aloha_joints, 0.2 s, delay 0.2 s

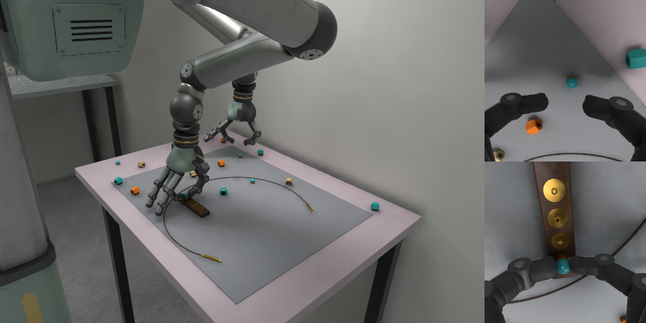R joints 72 5 -119 110 -66 -23 13, 266 1 15, -7 0 -100, -100 0 7, 9, tips 0 -16 128, 23 88 140, 0 11 130, -23 88 140. L joints 88 13 -126 75 -58 8 -76, 556 131 46, -5 5 -100, 65 -76 -7, 29, tips 0 25 129, 23 -103 129, 0 -22 130, -23 -102 129. Torso joints 889. Base. Camera -137 -668 487, 60 67 -43, 75 -66 2
[1.527, 0.235, -2.200, 1.304, -1.005, 0.133, -1.323, 0.23, 0.000, 0.025, 0.129, 0.023, -0.103, 0.129, 0.000, -0.022, 0.130, -0.023, -0.102, 0.129, 1.251, 0.088, -2.069, 1.913, -1.153, -0.406, 0.230, 0.07, 0.000, -0.016, 0.128, 0.023, 0.088, 0.140, 0.000, 0.011, 0.130, -0.023, 0.088, 0.140, 0.889, 0.000, 0.000, 0.000]

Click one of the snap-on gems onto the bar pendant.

[1.527, 0.235, -2.200, 1.304, -1.005, 0.133, -1.323, 0.23, 0.000, 0.025, 0.129, 0.023, -0.103, 0.129, 0.000, -0.023, 0.130, -0.023, -0.103, 0.130, 1.250, 0.087, -2.070, 1.911, -1.153, -0.406, 0.229, 0.00, 0.000, -0.014, 0.127, 0.023, 0.088, 0.139, 0.000, 0.007, 0.128, -0.023, 0.088, 0.139, 0.889, 0.000, 0.000, 0.000]
